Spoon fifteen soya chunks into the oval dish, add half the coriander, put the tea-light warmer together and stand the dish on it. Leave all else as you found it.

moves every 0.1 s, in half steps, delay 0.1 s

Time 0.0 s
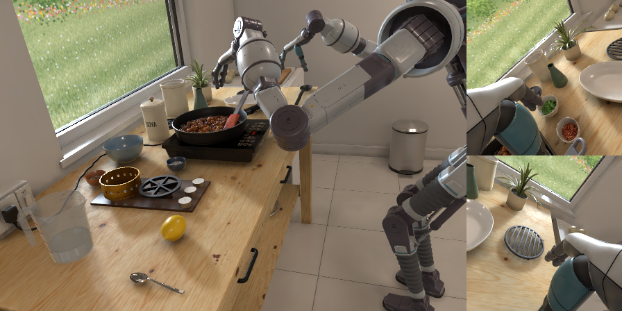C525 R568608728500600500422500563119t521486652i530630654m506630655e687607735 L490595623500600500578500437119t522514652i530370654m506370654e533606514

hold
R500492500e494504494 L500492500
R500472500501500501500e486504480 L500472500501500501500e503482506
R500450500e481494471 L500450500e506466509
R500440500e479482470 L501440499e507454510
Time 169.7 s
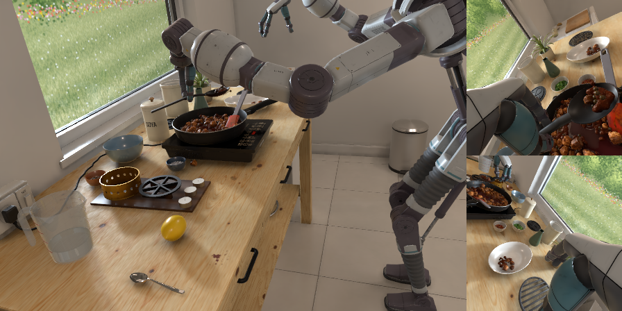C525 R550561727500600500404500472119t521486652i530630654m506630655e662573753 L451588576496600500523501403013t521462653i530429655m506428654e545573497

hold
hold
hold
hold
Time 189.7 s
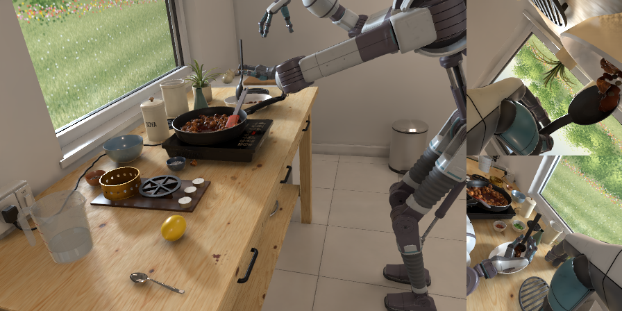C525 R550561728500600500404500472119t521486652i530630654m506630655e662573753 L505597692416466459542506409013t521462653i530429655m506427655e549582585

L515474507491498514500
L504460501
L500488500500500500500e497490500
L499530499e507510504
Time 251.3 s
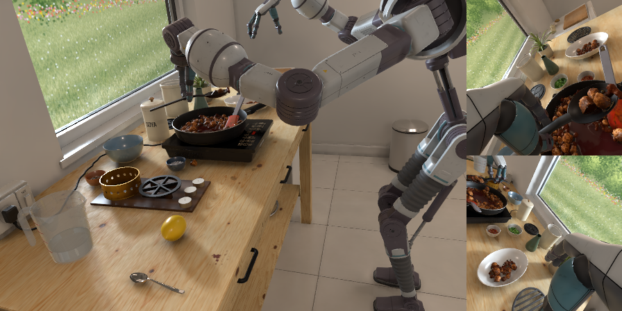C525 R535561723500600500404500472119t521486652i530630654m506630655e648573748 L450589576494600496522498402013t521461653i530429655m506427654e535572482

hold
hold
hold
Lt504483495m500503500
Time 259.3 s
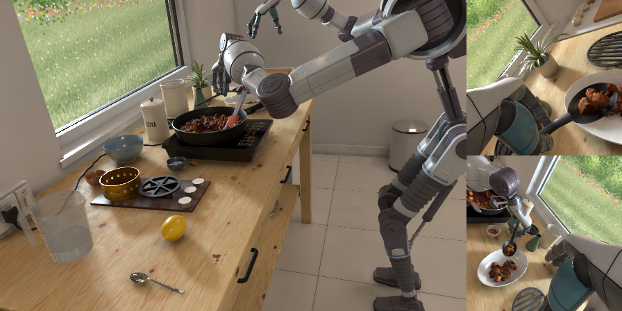C525 R535561723500600500404500472119t521486652i530630654m506630655e648573748 L477613665491600495556501417013t522461653i530429655m506427654e528587540

L514488509485500525500e491480508
L521484513480500536500
L524484513475500541500
L525484515474500542500
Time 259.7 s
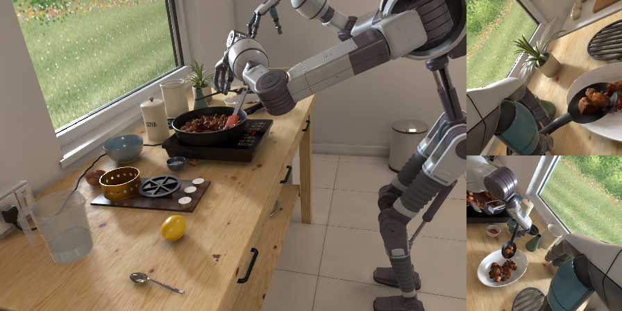C525 R535561723500600500404500472119t521486652i530630654m506630655e648573748 L479610666473595484556502417013t522461653i530429655m506427654e526583543

L524482516474500542500
L522486514472500543500
L524486513472500543500
L525488515474500545500e498472544
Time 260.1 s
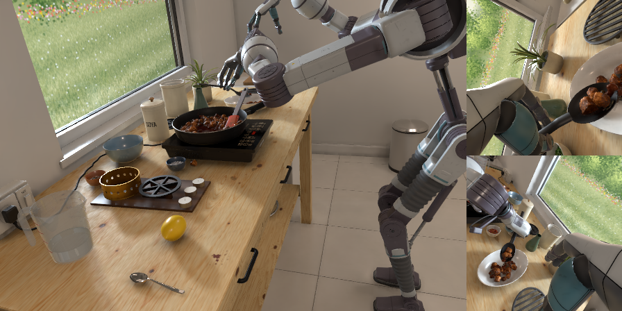C525 R535561723500600500404500472119t521486652i530630654m506630655e648573748 L482606668446578468555504416013t522461653i530429655m506427654e525578551

L529486519474500545500
L542486526472500546500
L555488533470500549500
L560488536467500552500
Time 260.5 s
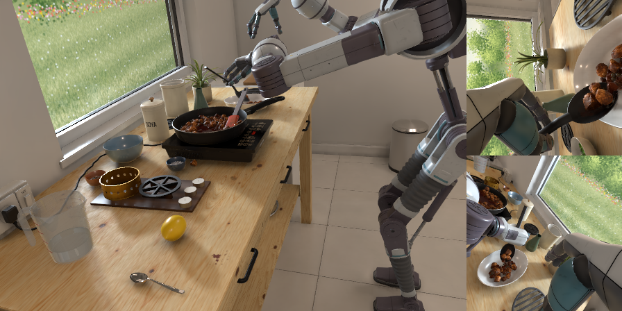C525 R535561723500600500404500472119t521486652i530630654m506630655e648573748 L488602672425549456553506415013t522461653i530429655m506427654e526574563

L562486538467500552500e516470588
L560486536468500550500e519470585
L556488532471500548500e523474578
L543490525478498538500e522484560
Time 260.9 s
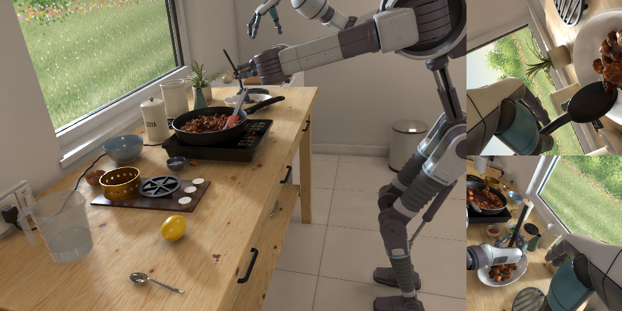C525 R535561723500600500404500472119t521486652i530630654m506630655e648573748 L500598679414508450550506414013t522461653i530429655m506427654e530568579

L531490517484500527500e518504536
L514474509491500514500e507514510
L504462501
L500488500e499492501
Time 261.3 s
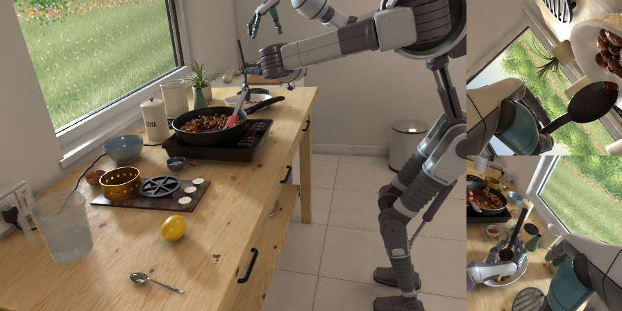C525 R535561723500600500404500472119t521486652i530630654m506630655e648573748 L506593682414488450550506413013t522461653i530429655m506427654e531568583

L500528500e506500509
L500534500e506508509
L501514501
hold
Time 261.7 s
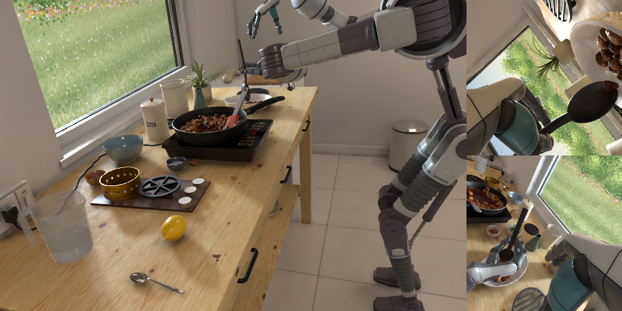C525 R535561723500600500404500472119t521486652i530630654m506630655e648573748 L506596682414488450550506414013t522461653i530429655m506427654e532569584

L497498497500500497500
L485496490507500487500
L472496483515500475500
L455494474523500461500
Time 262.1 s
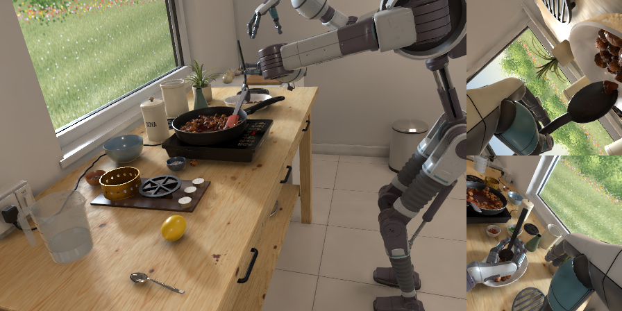C525 R535561723500600500404500472119t521486652i530630654m506630655e648573748 L504596681414495450550506414013t522461653i530429655m506427654e531570581

L443492467529500452500
L435490462533500445500e476512418
L438492462533500443500e480512419
L449490477533500443500e488516433
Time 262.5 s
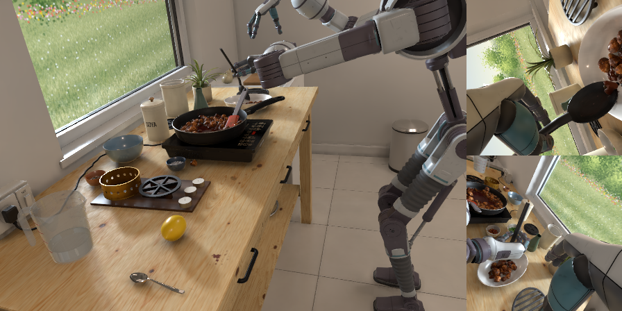C525 R535561723500600500404500472119t521486652i530630654m506630655e648573748 L492596675419535453552505415013t522461653i530429655m506427654e526572565

L465494492535500444500e496522453
L483494514535500444500
L495494527535500444500
L507494538535500444500
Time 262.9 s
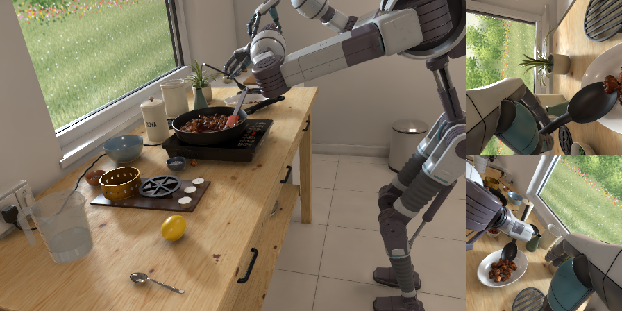C525 R535561723500600500404500472119t521486652i530630654m506630655e648573748 L487597675443575466554504416013t522461653i530429655m506427654e526577559

L512496544533500445500
L514500543532500447500
L512502538530500451500
L509502530525500462500
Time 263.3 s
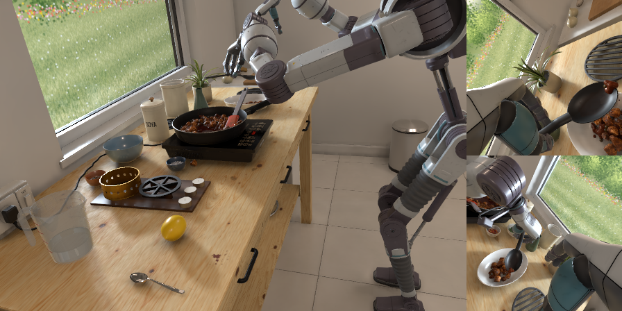C525 R535561723500600500404500472119t521486652i530630654m506630655e648573748 L491597685477596486556501417013t522461653i530429655m506427654e530584563

L507502521517500472500e507512507
L504500513509500486500
hold
hold
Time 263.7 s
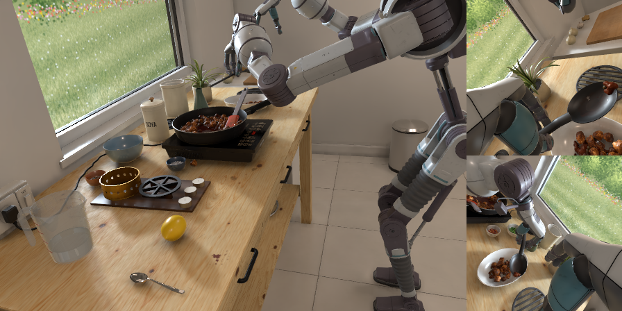C525 R535561723500600500404500472119t521486652i530630654m506630655e648573748 L493597689494600496556500417013t521461653i530429655m506427654e531585564

hold
hold
hold
L499500499
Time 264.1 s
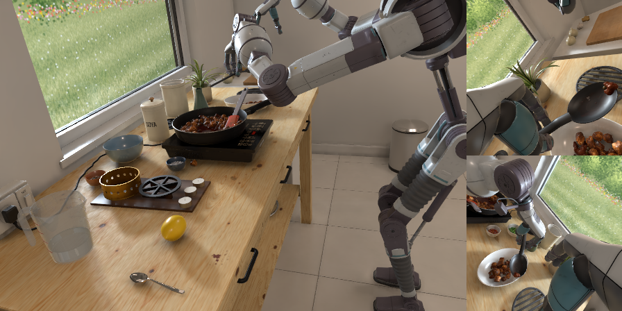C525 R535561723500600500404500472119t521486652i530630654m506630655e648573748 L493597689494600496556500417013t521461653i530429655m506427654e531585564

hold
hold
hold
hold
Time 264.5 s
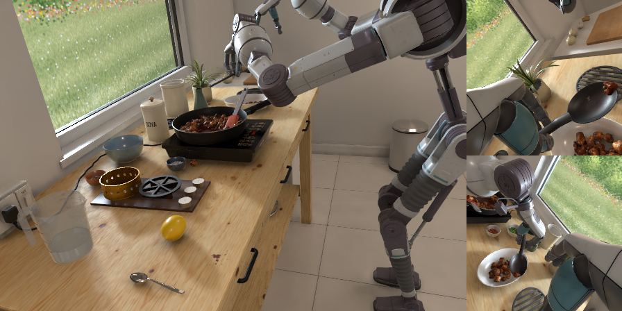C525 R535561723500600500404500472119t521486652i530630654m506630655e648573748 L493597689494600496556500417013t521461653i530429655m506427654e531585564

hold
hold
hold
hold
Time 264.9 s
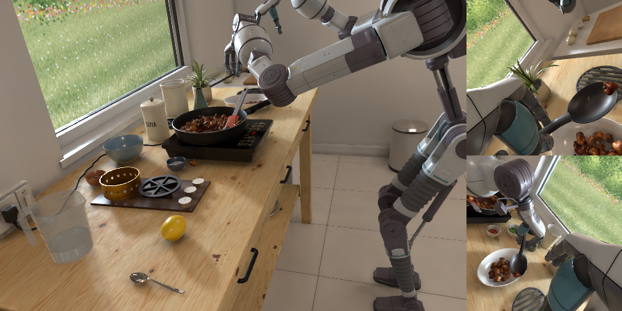C525 R535561723500600500404500472119t521486652i530630654m506630655e648573748 L493597689494600496556500417013t521461653i530429655m506427654e531585564

hold
hold
hold
hold
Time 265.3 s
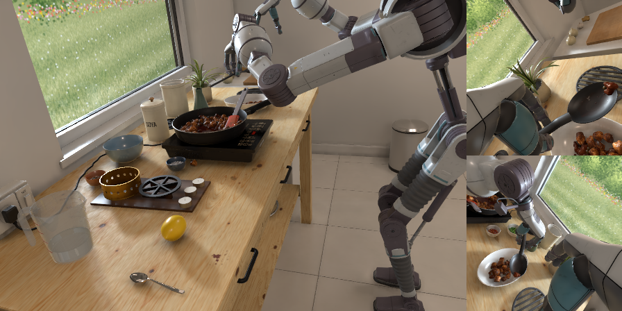C525 R535561723500600500404500472119t521486652i530630654m506630655e648573748 L493597689494600496556500417013t521461653i530429655m506427654e531585564

hold
hold
hold
hold
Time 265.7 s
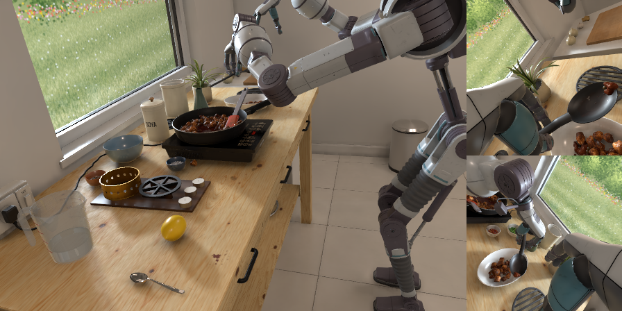C525 R535561723500600500404500472119t521486652i530630654m506630655e648573748 L493597689494600496556500417013t521461653i530429655m506427654e531585564

hold
hold
hold
hold
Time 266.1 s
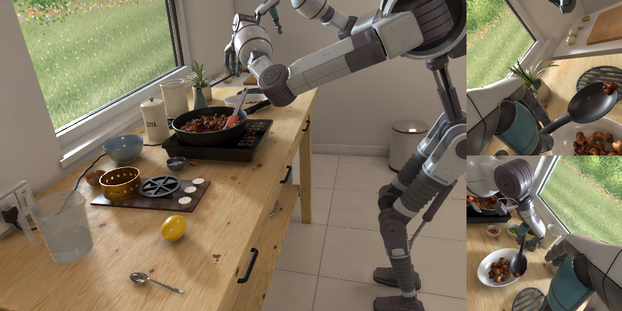C525 R535561723500600500404500472119t521486652i530630654m506630655e648573748 L493597689494600496556500417013t521461653i530429655m506427654e531585564

hold
hold
hold
hold
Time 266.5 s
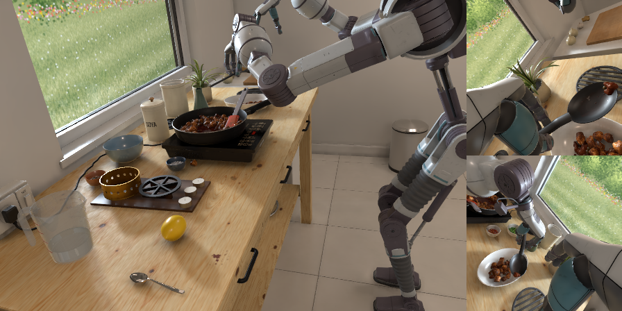C525 R535561723500600500404500472119t521486652i530630654m506630655e648573748 L493597689494600496556500417013t521461653i530429655m506427654e531585564

hold
hold
hold
hold
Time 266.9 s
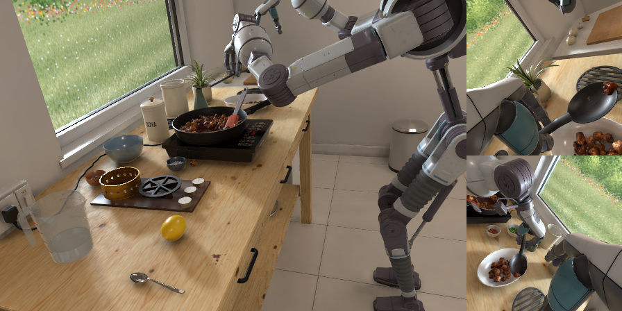C525 R535561723500600500404500472119t521486652i530630654m506630655e648573748 L493597689494600496556500417013t521461653i530429655m506427654e531585564

hold
hold
hold
hold
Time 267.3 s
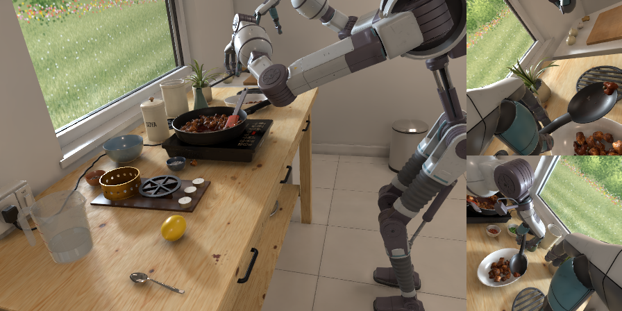C525 R535561723500600500404500472119t521486652i530630654m506630655e648573748 L493597689494600496556500417013t521461653i530429655m506427654e531585564

hold
hold
L490486479
L479468456
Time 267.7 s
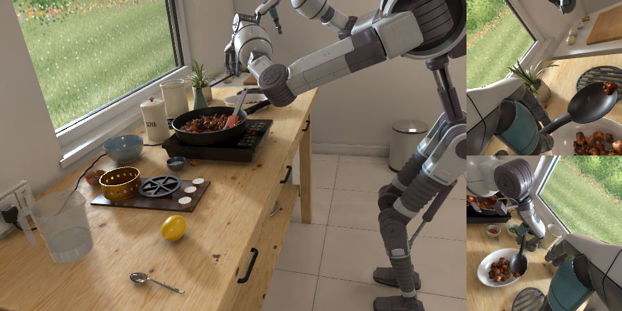C525 R535561723500600500404500472119t521486652i530630654m506630655e648573748 L493597688494600496556500417013t522461653i530429655m506427654e530585563

L468450433
L463444419
L460440413
L460442413501502501500
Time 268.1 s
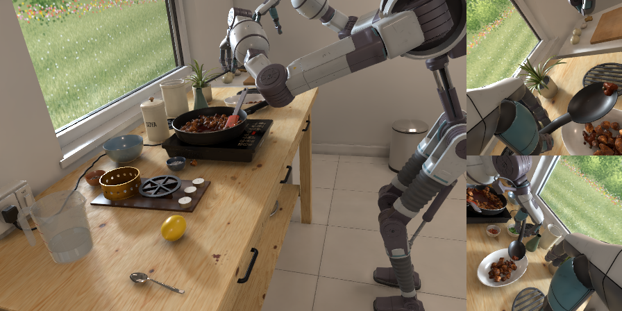C525 R535561723500600500404500472119t521486652i530630654m506630655e648573748 L486587674493600497556501417013t521461653i530429655m506427654e527582552

L462450415503506506500
L463460416503510509500
L467470417504514513500e494496416
L469478419507518518500
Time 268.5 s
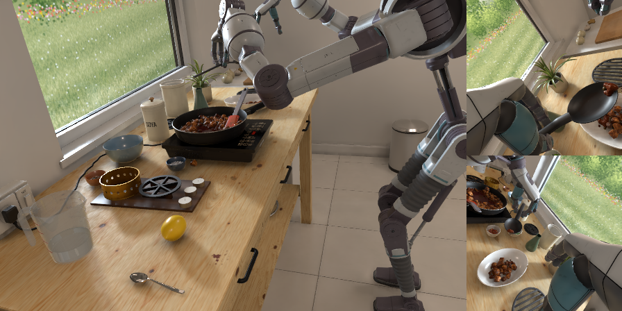C525 R535561723500600500404500472119t521486652i530630654m506630655e648573748 L478577657488599500551506414013t521461653i530429655m506427654e525580536

L467490420508522523500
L470494423508524526500
L470500423510524527500
L471502425511526528500
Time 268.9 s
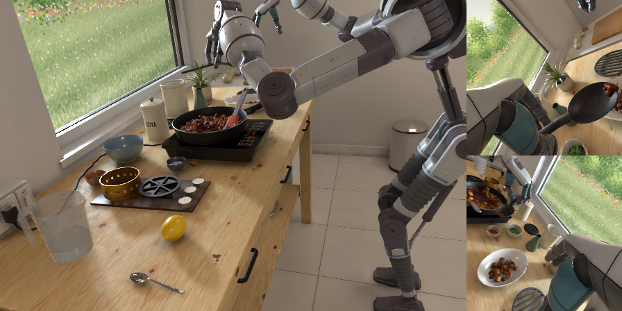C525 R535561723500600500404500472119t521486652i530630654m506630655e648573748 L471575640471595508535518408013t521461653i530429655m506427654e528584516

L470504423511528528500t504484496
L470504423511528528500
L470506423512526527500
L470506423512526527500
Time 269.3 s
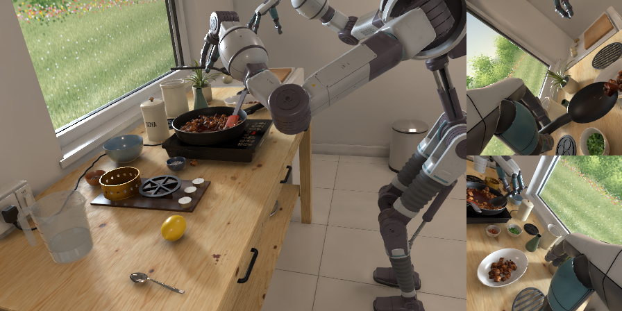C525 R535561723500600500404500472119t521486652i530630654m506630655e648573748 L464575625455586523511531405013t522462653i530429655m506427654e535589497

L470506423511528528500
L469506425511528528500
L469508425511528528500
L467508423511526528500
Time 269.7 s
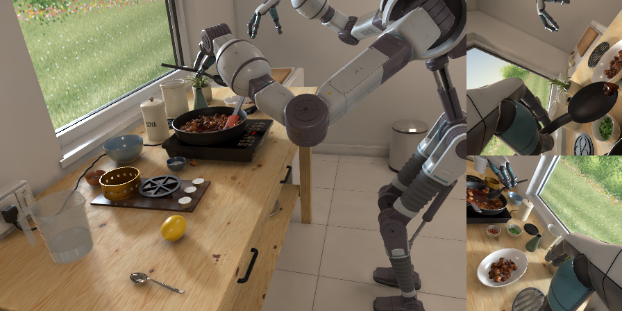C525 R535561723500600500404500472119t521486652i530630654m506630655e648573748 L458575610444573540485538409013t522462653i530429655m506427654e544591482

L467508423512526530500
L466510425512526530500
L466512425511528528500
L466512427510526527500
